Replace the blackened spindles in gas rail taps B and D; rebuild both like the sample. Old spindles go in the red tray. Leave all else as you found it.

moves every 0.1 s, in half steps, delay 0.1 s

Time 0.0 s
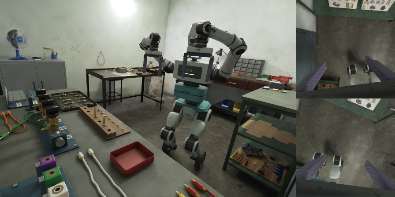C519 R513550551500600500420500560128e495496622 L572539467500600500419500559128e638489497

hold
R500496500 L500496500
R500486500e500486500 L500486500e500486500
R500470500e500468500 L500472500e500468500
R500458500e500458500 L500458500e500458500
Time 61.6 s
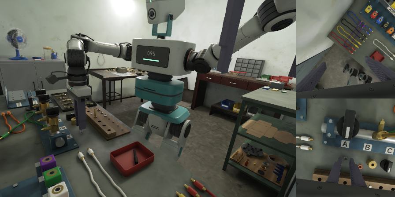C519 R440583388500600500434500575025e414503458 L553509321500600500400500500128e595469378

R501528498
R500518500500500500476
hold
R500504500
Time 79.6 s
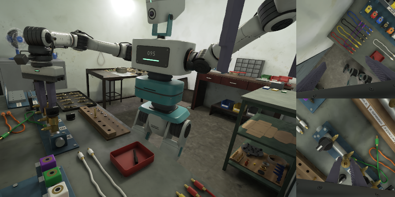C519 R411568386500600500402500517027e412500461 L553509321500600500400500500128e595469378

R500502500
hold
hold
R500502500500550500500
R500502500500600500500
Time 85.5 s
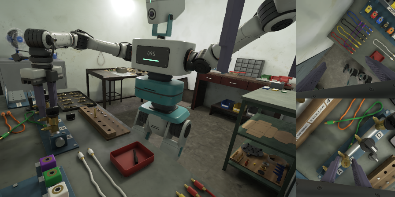C519 R411569386500600500510500600040e412499462 L553509321500600500400500500128e594469378

R499500502502384501500
R500500500500384500500
R501500498500384500500e501502498
R500500500500392500460
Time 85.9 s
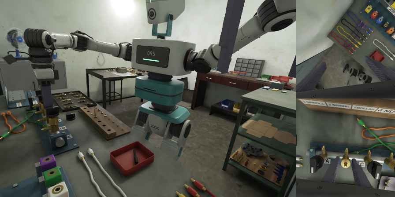C519 R411569386500600500429500571040e412501462 L553509321500600500400500500128e594469378

R500500500500428500500
hold
R500500500500538500500
R500500500500590500500
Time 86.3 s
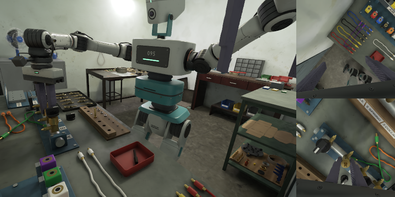C519 R411569386500600500403500524027e412502462 L553509321500600500400500500128e595469378

R500500500500612500500
R500500500500616500500e503488499
R500500500500616500500
R500500500500616500500
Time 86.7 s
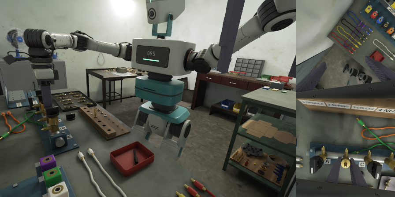C519 R411569386500600500447500585027e412500462 L553509321500600500400500500128e595469378

R500500500500616500500
R500500500500616500500
R501500498500616500500
R501500498500616500500
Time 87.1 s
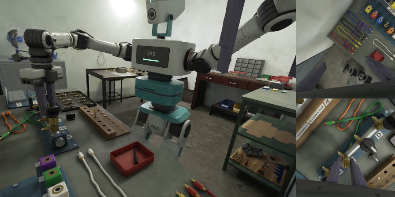C519 R411569387500600500532500595027e412499462 L553509321500600500400500500128e594469378

R501500498500616500500
R501500498500616500500e505486498
R501500498500616500500
R501500498500616500500
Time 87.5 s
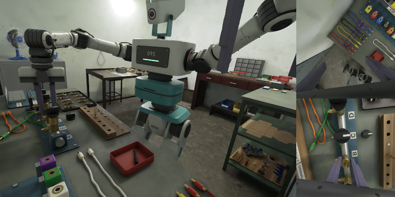C519 R411569387500600500594500535027e412497462 L553509322500600500400500500128e594469378

R501500498500616500500
R501500498500616500500
R501500498500616500500
R501500498500616500500
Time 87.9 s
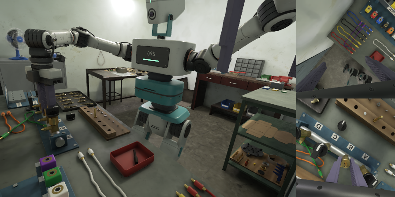C519 R411569387500600500586500450027e413495462 L553509321500600500400500500128e594469378

R501500498500616500500
R499500497500616500500e508484496
R498500499500616500500
R498500499500616500500
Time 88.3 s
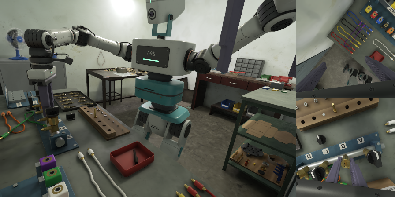C519 R411569387500600500516500401027e414493461 L553509322500600500400500500128e594469378

R500500500500616500500
R500498500500616500500
R500498500500616500500
R500498500500608500513
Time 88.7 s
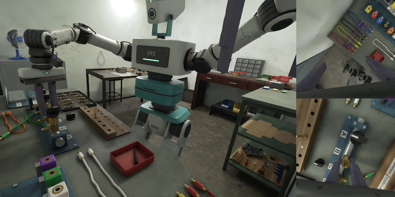C519 R411569386500600500434500425027e415491461 L553509321500600500400500500128e595469378

R500498500500572500500
R500498500500534500500
hold
hold
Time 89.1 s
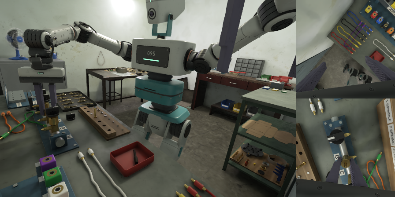C519 R411569386500600500404500472027e416489460 L553509321500600500400500500128e595469378

hold
hold
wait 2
R500502500500452500500
R500502500500402500500
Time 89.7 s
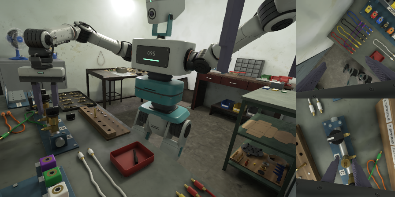C519 R411569386500600500404500472040e416489460 L553509321500600500400500500128e595469378

R500500500500386500500
R500500500500386500500
R500500500500384500500e497506501
R500502500500384500500
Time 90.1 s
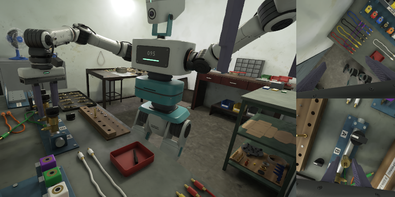C519 R411569386500600500453500412040e415492461 L553509321500600500400500500128e595469378

R500500500500384500500
R500500500500384500500
R498500499500384500500
R500500500500384500500
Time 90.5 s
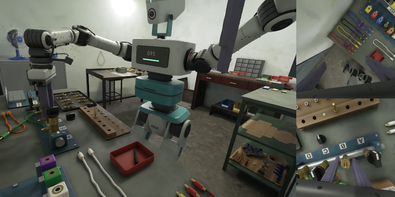C519 R411569386500600500538500408040e414494461 L553509321500600500400500500128e595469378

R500500500500386500500
R500500500500386500500
R500500500500384500500
R500502500500384500500e497506501
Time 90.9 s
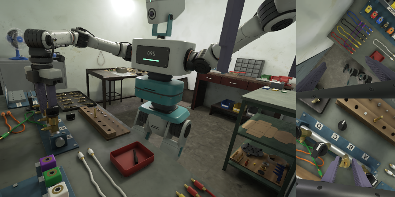C519 R411569386500600500596500470040e413496461 L553509321500600500400500500128e595469378

R500502500501384498500
R500500500501384498500
R500498500500384500500
R500500500500384500500
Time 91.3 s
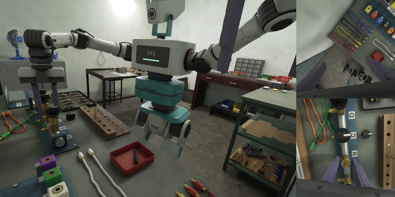C519 R411569386500600500583500555040e412498461 L553509321500600500400500500128e595469378

R500500500500384500500
R500500500500386500500e500500500
R500500500500386500500
R500500500500384500500
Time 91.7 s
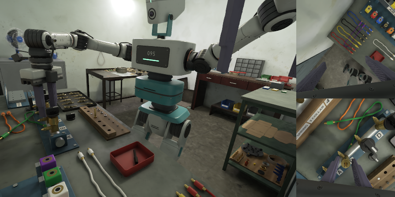C519 R411569387500600500510500599040e412499462 L553509321500600500400500500128e595469378

R500500500500384500500
R500500500500384500500
R500500500500384500500
R500500500500392500460
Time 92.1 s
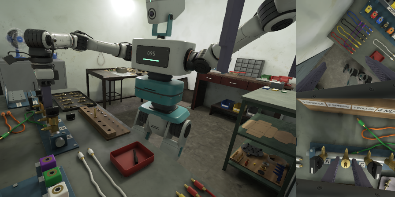C519 R411569386500600500430500571040e412501462 L553509321500600500400500500128e595469378

R500500500500428500500
R500500500500474500500
R500500500502538501500
R500502500502592501500e505488498
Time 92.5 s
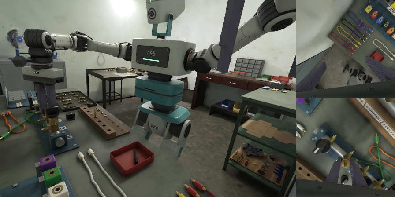C519 R411569386500600500403501525027e411502462 L553509321500600500400500500128e595469378

R500502500500612500500
R500502500500616500500
R500502500500616500500
R500502500500616500500
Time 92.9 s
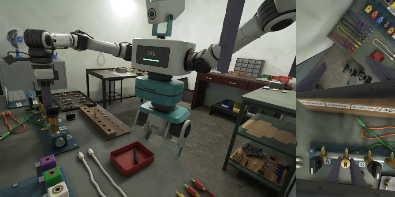C519 R411569386500600500448500585027e412500462 L553509321500600500400500500128e595469378

R500502500500616500500
R500502500500616500500
R501502498500616500500
R501502498500616500500
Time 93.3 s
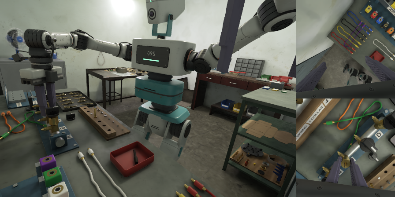C519 R411569387500600500533500594027e412499462 L553509321500600500400500500128e595469378

R501502498500616500500
R501502498500614500500e505486498
R501500498500614500500
R501500498500616500500
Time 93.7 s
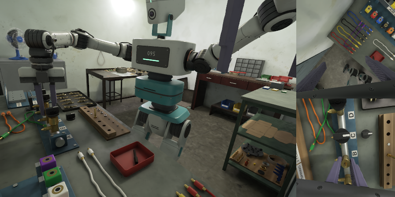C519 R411569387500600500594500535027e412497462 L553509322500600500400500500128e594469378

R501500498500616500500
R501500498500616500500
R501500498500616500500
R501500498500616500500
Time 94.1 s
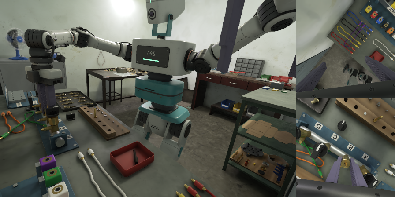C519 R411569387500600500586500450027e413496461 L553509321500600500400500500128e594469378

R499500497500616500500
R499500497500616500500e507486498
R498500499500616500500
R498500499500616500500
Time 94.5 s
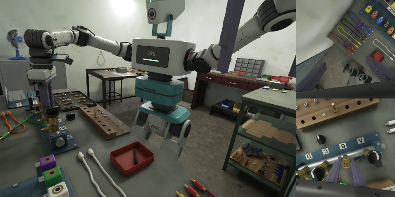C519 R411569387500600500516500401027e414493461 L553509322500600500400500500128e594469378

R498500499500616500500
R500500500500616500500
R500500500500616500500
R500500500500608500513
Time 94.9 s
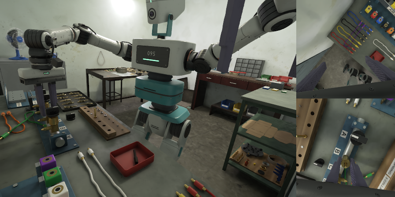C519 R411569386500600500434500425027e415491461 L553509321500600500400500500128e595469378

R500500500500572500500
R500500500500534500500
hold
hold
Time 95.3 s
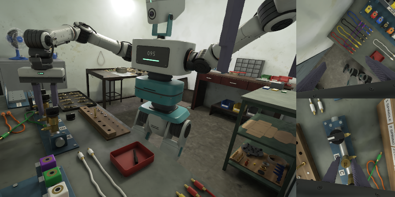C519 R411569386500600500404500472040e416490460 L553509321500600500400500500128e595469378

hold
hold
R500500500500452500500
R500500500500402500500
R500502500500386500500e497506501
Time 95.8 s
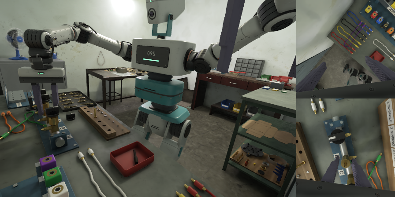C519 R411569386500600500409500459040e416490461 L553509321500600500400500500128e595469378

R500502500500384500500
R500498500500384500500
R498500499500384500500
R500500500500384500500
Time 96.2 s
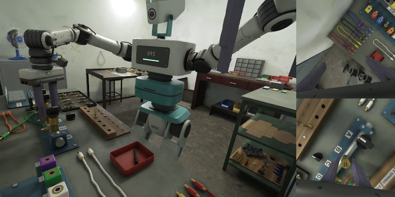C519 R411569387500600500474500404040e415492461 L553509321500600500400500500128e594469378

R500502500500384500500
R500500500500384500500
R500500500500386500500
R500500500500386500500
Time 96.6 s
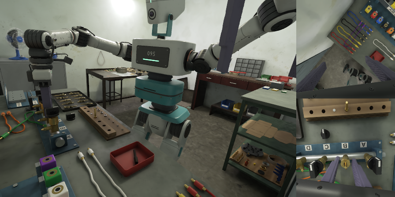C519 R411569386500600500558500419040e414495461 L553509321500600500400500500128e594469378

R500500500500384500500
R500500500500384500500e497504501
R500500500500384500500
R500500500501384498500
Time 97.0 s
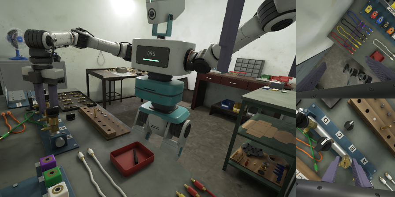C519 R411569386500600500600500493040e413497461 L553509321500600500400500500128e594469378

R500502500501384498500
R500500500500384500500
R500500500500384500500
R500500500500384500500
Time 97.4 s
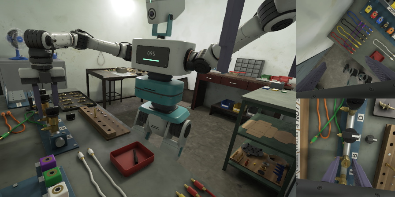C519 R411569386500600500569500573040e412499462 L553509321500600500400500500128e595469378

R500500500500386500500
R500500500500386500500e500500500
R500500500500384500500
R500500500500384500500
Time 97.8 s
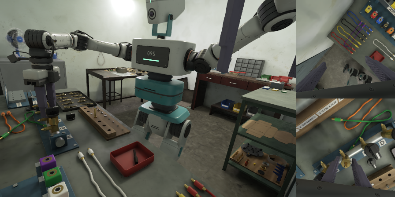C519 R411570386500600500488500599040e412500462 L553509321500600500400500500128e595469378

R500500500500384500500
R500500500500384500500
R500500500500392500460
R500500500502428501500
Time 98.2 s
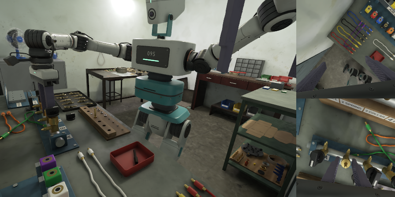C519 R411569386500600500416500554040e411502462 L553509321500600500400500500128e594469378

R500500500
R500500500500534500500
R500500500500582500500
R500500500500602500500e501488503
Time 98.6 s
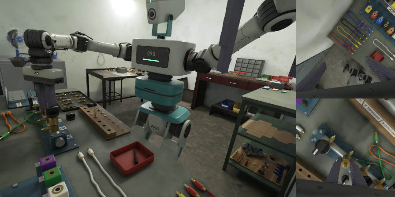C519 R411569386500600500406500535027e412502461 L553509321500600500400500500128e594469378

R500502500500604500500
R500502500500606500500
R500502500499606502500
R500502500499604502500
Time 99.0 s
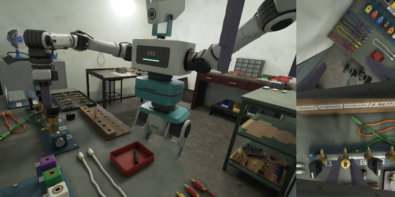C519 R411569387500600500459500591027e412500462 L553509321500600500400500500128e595469378

R500502500500604500500
R501502498500606500500
R501502498500606500500
R501502498500606500500
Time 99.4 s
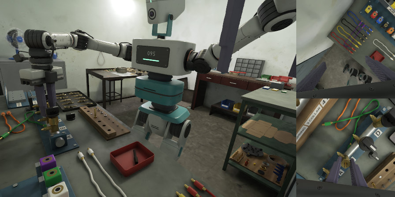C519 R411570387500600500537500593027e412500462 L553509321500600500400500500128e595469378

R500500500500608500500e502488501
R498500499500608500500
R500500500500600500500
R500500500500564500500
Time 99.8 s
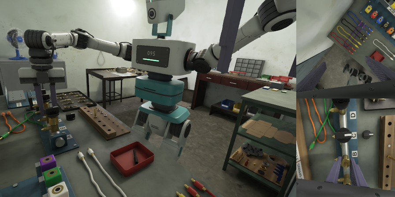C519 R411570386500600500592500540028e413498461 L553509321500600500400500500128e595469378

R500500500500524500500
hold
hold
R500500500500500500513
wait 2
